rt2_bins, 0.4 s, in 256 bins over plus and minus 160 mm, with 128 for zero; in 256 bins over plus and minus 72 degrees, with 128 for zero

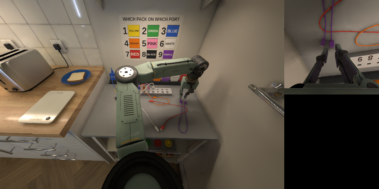R 706 -281 58, 8 -2 -100, 21 98 0, 21. Base. Head 1 45. Camera 238 1 528, 71 1 -70, 1 -100 0

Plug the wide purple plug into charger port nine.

0 128 128 108 128 128 131 210 128 128 128 128 128
